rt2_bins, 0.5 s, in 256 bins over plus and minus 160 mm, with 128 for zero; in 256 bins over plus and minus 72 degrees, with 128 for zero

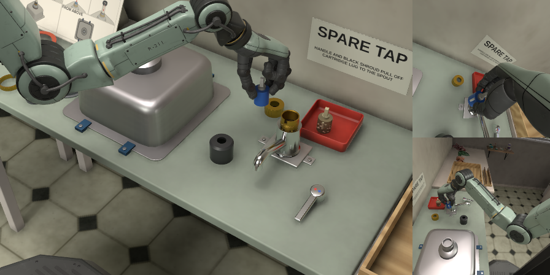R 544 -352 148, -6 -13 -99, 91 -42 0, 26, tips 19 30 148, 31 76 150, 8 74 149, -14 52 68. Camera -339 -881 974, 57 45 -69, 61 -79 -1

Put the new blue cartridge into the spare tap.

0 127 98 146 129 128 191 231 128 128 128 128 128 128 128 128 128 128 128 128
